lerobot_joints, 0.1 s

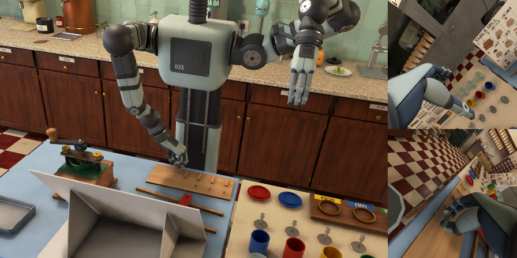R joints 109 -10 13 123 -28 21 -85, 280 10 41, -1 0 -100, 1 100 0, 18, tips 13 24 104, 20 56 105, 5 53 105, -8 36 47. L joints 170 61 47 110 79 -17 -47, 438 344 445, 0 0 -100, -100 0 0, 81, tips 13 10 103, 18 -89 104, 3 -89 105, -11 -90 102. Torso joints 814. Base. Camera 1241 282 776, -84 -19 -51, -25 97 6
{"right_j1.pos": 108.7, "right_j2.pos": -9.9, "right_j3.pos": 13.4, "right_j4.pos": 123.4, "right_j5.pos": -28.3, "right_j6.pos": 21.3, "right_j7.pos": -85.4, "right_grip.pos": 22, "right_thumb_x.pos": 13.3, "right_thumb_y.pos": 24.2, "right_thumb_z.pos": 104.2, "right_index_x.pos": 19.5, "right_index_y.pos": 56.1, "right_index_z.pos": 105.0, "right_middle_x.pos": 4.6, "right_middle_y.pos": 52.8, "right_middle_z.pos": 105.0, "right_ring_x.pos": -8.3, "right_ring_y.pos": 35.9, "right_ring_z.pos": 46.9, "left_j1.pos": 169.9, "left_j2.pos": 60.9, "left_j3.pos": 47.0, "left_j4.pos": 110.3, "left_j5.pos": 79.4, "left_j6.pos": -16.7, "left_j7.pos": -46.6, "left_grip.pos": 100, "left_thumb_x.pos": 12.6, "left_thumb_y.pos": 10.3, "left_thumb_z.pos": 103.3, "left_index_x.pos": 17.7, "left_index_y.pos": -89.0, "left_index_z.pos": 104.3, "left_middle_x.pos": 3.4, "left_middle_y.pos": -89.5, "left_middle_z.pos": 105.3, "left_ring_x.pos": -10.6, "left_ring_y.pos": -90.1, "left_ring_z.pos": 102.1, "t1.pos": 813.7, "forward.pos": 0.0, "left.pos": 0.0, "turn_left.pos": 0.0}

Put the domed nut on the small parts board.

{"right_j1.pos": 105.5, "right_j2.pos": -9.6, "right_j3.pos": 12.2, "right_j4.pos": 121.1, "right_j5.pos": -28.9, "right_j6.pos": 21.4, "right_j7.pos": -86.9, "right_grip.pos": 4, "right_thumb_x.pos": 15.0, "right_thumb_y.pos": 39.3, "right_thumb_z.pos": 99.3, "right_index_x.pos": 18.7, "right_index_y.pos": 47.7, "right_index_z.pos": 102.6, "right_middle_x.pos": 5.4, "right_middle_y.pos": 47.0, "right_middle_z.pos": 103.0, "right_ring_x.pos": -8.2, "right_ring_y.pos": 35.9, "right_ring_z.pos": 46.8, "left_j1.pos": 169.8, "left_j2.pos": 60.9, "left_j3.pos": 47.0, "left_j4.pos": 110.3, "left_j5.pos": 79.4, "left_j6.pos": -16.7, "left_j7.pos": -46.6, "left_grip.pos": 100, "left_thumb_x.pos": 12.6, "left_thumb_y.pos": 10.3, "left_thumb_z.pos": 103.3, "left_index_x.pos": 17.7, "left_index_y.pos": -89.0, "left_index_z.pos": 104.3, "left_middle_x.pos": 3.4, "left_middle_y.pos": -89.5, "left_middle_z.pos": 105.3, "left_ring_x.pos": -10.6, "left_ring_y.pos": -90.1, "left_ring_z.pos": 102.1, "t1.pos": 813.7, "forward.pos": 0.2, "left.pos": 0.2, "turn_left.pos": 0.0}
